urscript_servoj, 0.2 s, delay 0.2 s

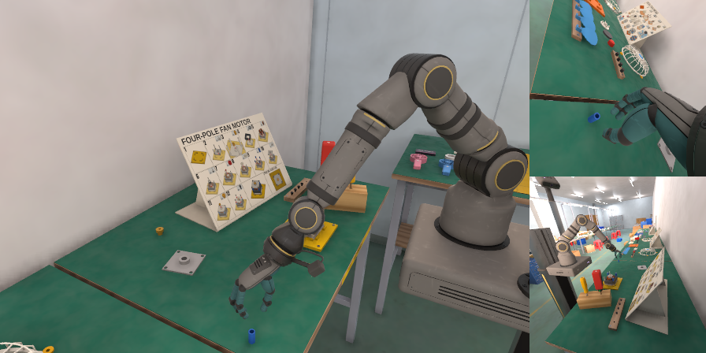R joints -40 41 4 105 29 -2 -32, 412 362 64, 0 0 -100, 71 71 0, 26, tips 13 20 104, 20 59 105, 6 59 106. Torso joints 590. Base. Camera 144 818 577, 44 -81 -40, -88 -48 1
servoj([-0.7046, 0.7071, 0.0734, 1.8313, 0.5073, -0.0419, -0.5545])
rq_move(174)
set_thumb([0.013, 0.020, 0.104])
set_index([0.020, 0.059, 0.105])
set_middle([0.006, 0.059, 0.106])
set_torso([0.590])
set_base([0.000, 0.000, 0.0000])

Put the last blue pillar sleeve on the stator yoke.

servoj([-0.7251, 0.8438, 0.1003, 1.7491, 0.5342, -0.1144, -0.5684])
rq_move(173)
set_index([0.020, 0.058, 0.105])
set_base([0.000, 0.000, -0.0001])
